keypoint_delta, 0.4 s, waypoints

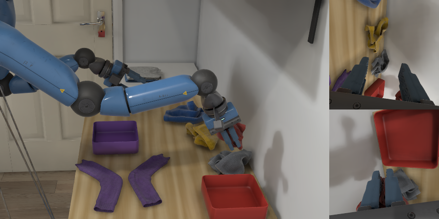R 227 611 1065, 47 88 6, -87 47 -11, 11. L -78 589 1430, 87 50 6, 50 -86 -6, 54. Base. Camera 1590, 1 43 90, 100 -3 0

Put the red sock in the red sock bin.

R500500502497502499504498500 L500501502500499500500499500 B505448501
